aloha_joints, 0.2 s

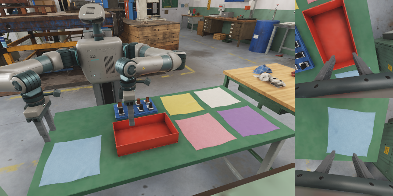R joints 92 47 -81 100 -87 100 -30, 612 -281 152, -1 0 -100, 99 -11 -1, 63. L joints 94 24 -83 90 94 -99 -32, 640 88 169, 0 0 -100, 99 -15 0, 63. Torso joints 628. Base. Camera 1267 0 653, -83 23 -51, 28 96 -3
[1.644, 0.412, -1.446, 1.572, 1.633, -1.726, -0.555, 0.49, 1.599, 0.815, -1.421, 1.751, -1.520, 1.738, -0.518, 0.49, 0.628, 0.000, 0.000, 0.000]

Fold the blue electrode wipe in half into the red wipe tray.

[1.651, 0.268, -1.469, 1.483, 1.629, -1.699, -0.477, 0.49, 1.566, 0.822, -1.434, 1.704, -1.555, 1.707, -0.614, 0.49, 0.627, 0.000, 0.000, 0.000]
